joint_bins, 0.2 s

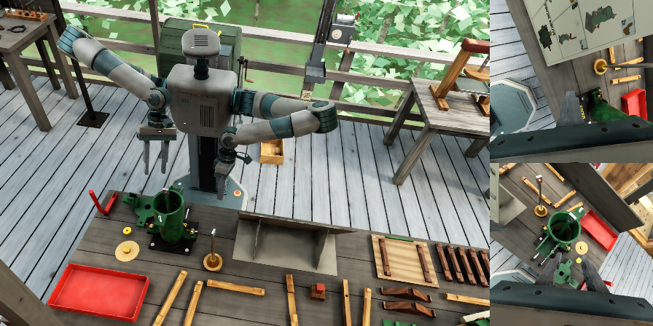R joints 144 20 -117 117 -75 65 54, 554 -54 317, 47 0 -88, 49 -83 26, 50. L joints 127 43 -118 135 -93 67 -8, 508 181 165, 34 -5 -94, 93 -14 34, 0. Torso joints 607. Base. Camera 1307 310 1206, -69 -4 -72, -14 99 8

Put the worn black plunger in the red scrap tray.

137 114 126 121 117 121 182 99 128 128 128 128 128 128 128 0 128 128 128 128
